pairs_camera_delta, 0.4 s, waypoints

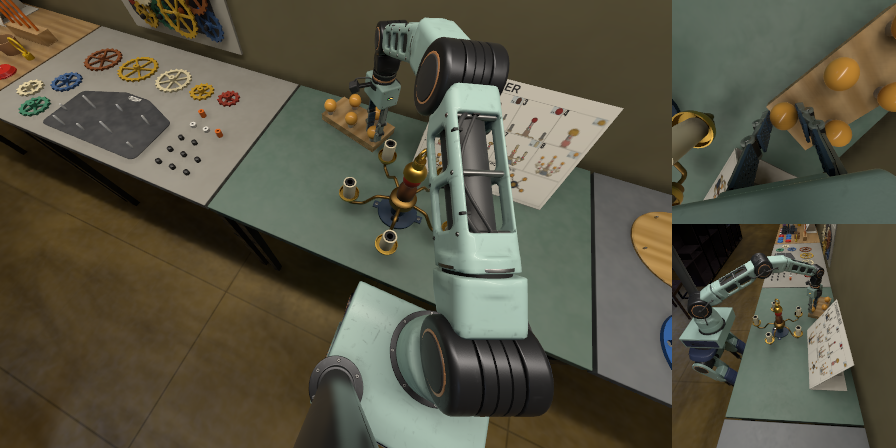R 129 -316 836, -1 44 90, -41 -82 40, 42. Base. Camera 683, 0 -44 -90

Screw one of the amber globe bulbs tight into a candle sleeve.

position x=-4 y=-24 z=-77 rotation rx=+0.3 ry=-7.9 rz=-16.1 grip=-6 | base forward=+0 left=+0 turn_left=+0.0
